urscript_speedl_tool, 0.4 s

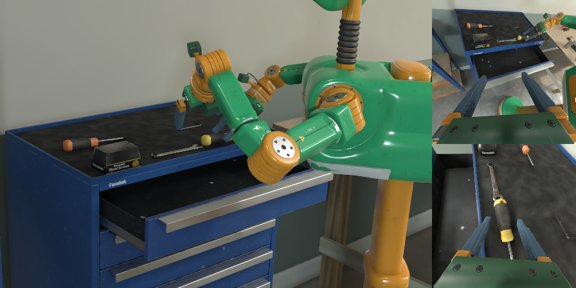R 47 624 1972, -65 70 -29, -43 -3 90, 60. L -16 425 1453, -11 64 76, 89 -28 36, 80. Camera 1613, 2 32 95, 100 -5 0

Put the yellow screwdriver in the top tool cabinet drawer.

speedl(in_tool([-0.006, 0.001, 0.007, 0.00, 0.00, 0.00]), a=5) # right
rq_move(64) # right
speedl(in_tool([0.000, 0.000, 0.000, 0.00, 0.00, 0.00]), a=5) # left
rq_move(0) # left
